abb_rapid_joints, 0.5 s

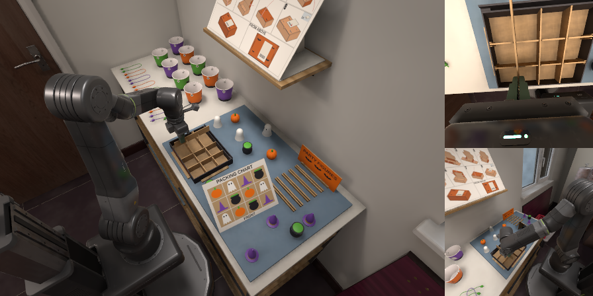R joints -47 22 99 0 59 46, 382 247 99, 1 0 -100, 1 -100 0, 2. Torso joints 373. Base. Camera 184 -447 883, 31 55 -78, 84 -54 -4
MoveAbsJ [-46.9,22.1,98.7,-0.4,59.0,46.4], vmax, fine, tool0;
g_MoveTo 2.0;
Set_torso [372.7];
Set_base [0.0,0.0,0.0];

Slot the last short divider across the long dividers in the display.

MoveAbsJ [-47.4,22.5,99.0,-0.2,58.2,47.6], vmax, fine, tool0;
g_MoveTo 0.0;
